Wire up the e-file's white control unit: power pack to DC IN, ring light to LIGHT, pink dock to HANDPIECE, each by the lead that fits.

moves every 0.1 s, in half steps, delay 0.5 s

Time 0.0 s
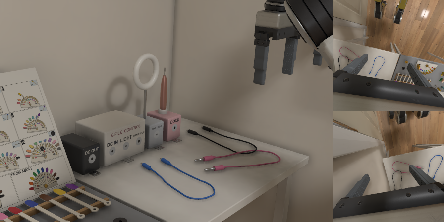C518 R611565574500600500438500422110e606542510 L558558488500600500438500421110e556516418

hold
B501500503
B502500510
B504500520
B506500530
R497500499 B509500539
L497500499 B511501548
B512501555
R497500499 B513501562
B515501568
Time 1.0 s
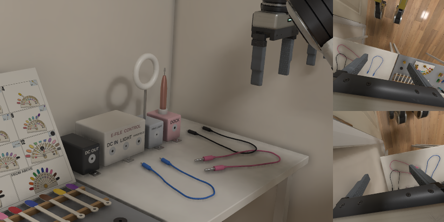C518 R604565573500600500441500419110e603542509 L555558485500600500442500419110e556516415

R498500501 B516501573
L499500498 B517501576
B517501578
B517501579
B517501579
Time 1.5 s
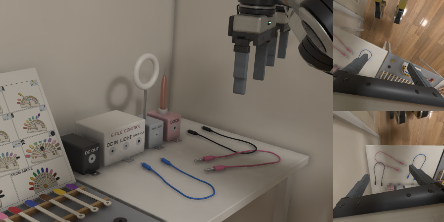C518 R572565565500600500459500409110e586542502 L542558469500600500459500409110e557516402

B517501578
B516501575
B515501570
B514501565
B513501559
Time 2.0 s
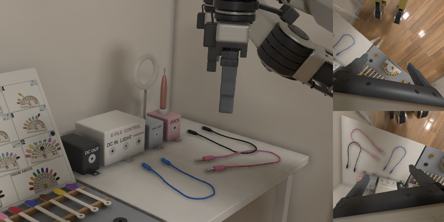C518 R530565542500600500488500401110e562542487 L530558442500600500488500401110e564516382

B511501551
L501500502 B509501543
R503500501 B507500534
B505500525
R501500502 B503500515
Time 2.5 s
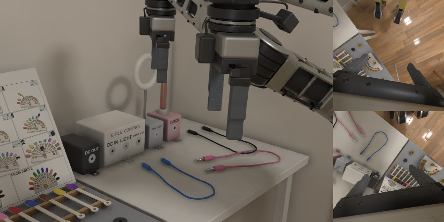C518 R499565512500600500515500401110e544542466 L526558415500600500515500401110e575516366

R501500504 L499500503
hold
R501500502
hold
hold
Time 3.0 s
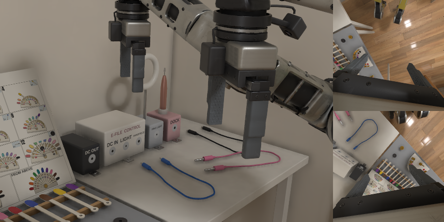C518 R487565493500600500528500404110e538542453 L527558401500600500528500404110e583516359

hold
R501500502
R508504512500494494500
R521508529501488485500e496488514
R539514552503476472500e494480525
R556516576503462461495e492474537
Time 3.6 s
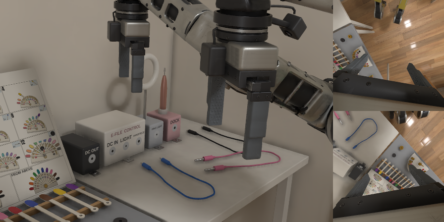C518 R487565493500600500528500404110e537542452 L527558401500600500529500404110e584516359

R570522592500448451500e492466545
R578528604496438444494e495462548
R580534610494430439500e490480544
R575536612491426437500e481506530
R570540611489424436500e477520519
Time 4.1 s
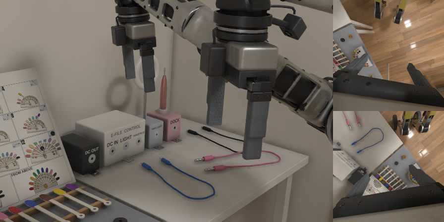C518 R494567502515599503541496409110e536540455 L527558401500600500529500404110e584516358

R567542614488422434494e480526509
R561542616487420432500e482530502
R553540617486418429497e482532498
R546538613483418427500e484534495
R540538609483418427497e487534492
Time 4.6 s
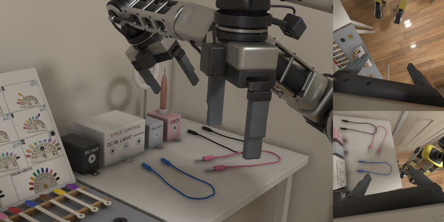C518 R514576531558579521576458450102e533535467 L527558401500600500529500404110e584516358

R531534601483418426500e489534491
R519532591483420426497e488538489
R508530578481420426500
R499530564480420429496
R490528544477422434500
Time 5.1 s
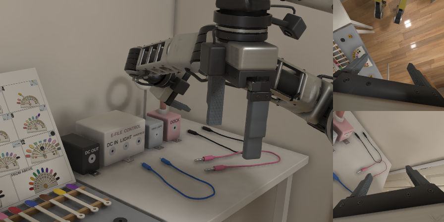C518 R529587562566541563545411511090e528542468 L527558401500600500529500404110e584516358

R484532527476426436497
R475538508472426438500e494618483
R465544491470422436496e498602501
R460546476466418438500e494566519
R460552465461418437497e486526539
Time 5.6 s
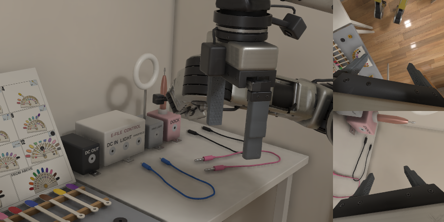C518 R532596584525522594461413531083e524554466 L527558401500600500529500404110e584516359

R468554456456420439500e478488554
R479548452451422439500e475466564
R496534457451432443500e478456571
R512520466455444450497
R518506479466460463500
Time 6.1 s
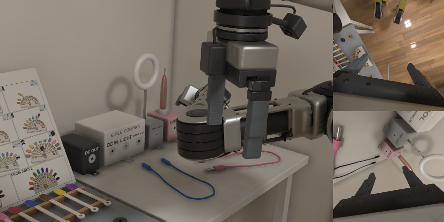C518 R524607582477549584408461498073e522580464 L527558401500600500529500404110e584516358

R516498490477476476500
R509498495487488487500
hold
hold
R501504521498498501497
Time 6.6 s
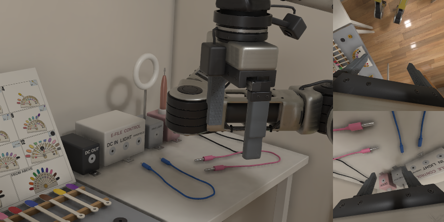C518 R522617572475590537415498447070e517573481 L527558401500600500529500404110e584516358

R504510543497496499500
R506516566495494498495
R507520580494492496489
R508522590494492496500
R507522593494492496494
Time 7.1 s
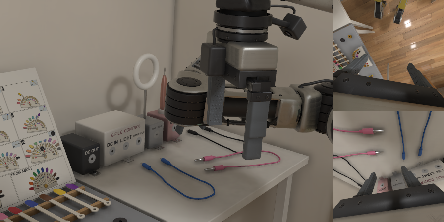C518 R524616571480594527420500440069e516571486 L527558401500600500529500404110e584516358

R507520595496492495500
R509520594496492495495
R509520592497492497500
R509520586497492497496
R507518574497492497500
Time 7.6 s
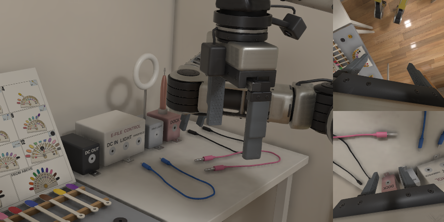C518 R526621592482596521424500435050e517571508 L527558401500600500529500404110e584516358

R504514562497494497500
R503510546499496498500
R502506531
R499502515500500500500
hold
